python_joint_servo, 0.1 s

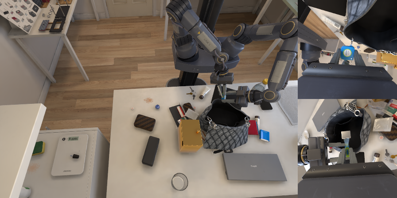R joints -4 31 30 117 -70 32 113, 457 -12 959, 44 25 -86, -40 -80 -44, 11. L joints -7 51 -4 83 31 73 64, 464 14 923, -38 -68 -62, 92 -36 -17, 41. Torso joints 504. Base. Camera 967 -441 1746, -52 0 -85, 3 100 -1
right.servo_j([-0.061, 0.535, 0.529, 2.044, -1.217, 0.552, 1.976])
right.gripper.move(0.011)
left.servo_j([-0.116, 0.893, -0.066, 1.444, 0.546, 1.268, 1.123])
left.gripper.move(0.041)
torso.move(0.504)
base.move(0.000, 0.000, 0.000)

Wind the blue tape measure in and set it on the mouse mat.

right.servo_j([-0.082, 0.551, 0.503, 2.051, -1.268, 0.531, 2.027])
right.gripper.move(0.000)
left.gripper.move(0.031)
